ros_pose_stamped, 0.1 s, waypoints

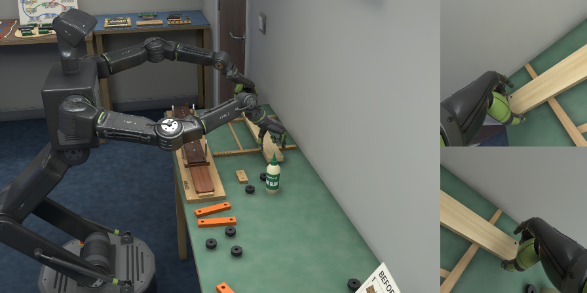R 724 -197 61, 2 -1 -100, 100 3 2, 47, tips 15 4 125, 15 89 126, 6 43 75, -10 40 66, -21 39 59. L 716 221 61, 3 0 -100, -100 -2 -3, 47, tips 15 -4 124, 15 -89 126, 6 -43 75, -10 -40 66, -21 -39 59. Base. Camera 276 -1684 916, 15 86 -48, 99 -17 0
right_pose: {position: {x: 0.7243, y: -0.1972, z: 0.0611}, orientation: {x: 0.697, y: 0.717, z: 0.006, w: 0.012}}
right_gripper: {position: 0.0466}
right_thumb: {thumb_x: 0.0151, thumb_y: 0.0045, thumb_z: 0.1245}
right_index: {index_x: 0.0150, index_y: 0.0890, index_z: 0.1255}
right_middle: {middle_x: 0.0060, middle_y: 0.0432, middle_z: 0.0746}
right_ring: {ring_x: -0.0098, ring_y: 0.0401, ring_z: 0.0662}
right_little: {little_x: -0.0213, little_y: 0.0390, little_z: 0.0594}
left_pose: {position: {x: 0.7163, y: 0.2208, z: 0.0614}, orientation: {x: -0.713, y: 0.701, z: -0.008, w: 0.011}}
left_gripper: {position: 0.0469}
left_thumb: {thumb_x: 0.0155, thumb_y: -0.0044, thumb_z: 0.1243}
left_index: {index_x: 0.0151, index_y: -0.0892, index_z: 0.1255}
left_middle: {middle_x: 0.0063, middle_y: -0.0433, middle_z: 0.0748}
left_ring: {ring_x: -0.0098, ring_y: -0.0399, ring_z: 0.0657}
left_little: {little_x: -0.0211, little_y: -0.0388, little_z: 0.0591}
base: {forward: 0.0000, left: 0.0000, turn_left: 0.000}

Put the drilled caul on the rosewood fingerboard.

right_pose: {position: {x: 0.7253, y: -0.1962, z: 0.0469}, orientation: {x: 0.697, y: 0.717, z: 0.005, w: 0.010}}
right_gripper: {position: 0.0469}
right_thumb: {thumb_x: 0.0150, thumb_y: 0.0037, thumb_z: 0.1245}
right_index: {index_x: 0.0150, index_y: 0.0891, index_z: 0.1255}
right_middle: {middle_x: 0.0060, middle_y: 0.0432, middle_z: 0.0749}
right_ring: {ring_x: -0.0099, ring_y: 0.0401, ring_z: 0.0662}
right_little: {little_x: -0.0210, little_y: 0.0390, little_z: 0.0594}
left_pose: {position: {x: 0.7177, y: 0.2209, z: 0.0471}, orientation: {x: -0.714, y: 0.700, z: -0.004, w: 0.008}}
left_gripper: {position: 0.0472}
left_thumb: {thumb_x: 0.0154, thumb_y: -0.0041, thumb_z: 0.1243}
left_index: {index_x: 0.0156, index_y: -0.0904, index_z: 0.1255}
left_middle: {middle_x: 0.0063, middle_y: -0.0438, middle_z: 0.0743}
left_ring: {ring_x: -0.0099, ring_y: -0.0402, ring_z: 0.0657}
left_little: {little_x: -0.0207, little_y: -0.0388, little_z: 0.0597}
base: {forward: 0.0006, left: -0.0008, turn_left: 0.000}
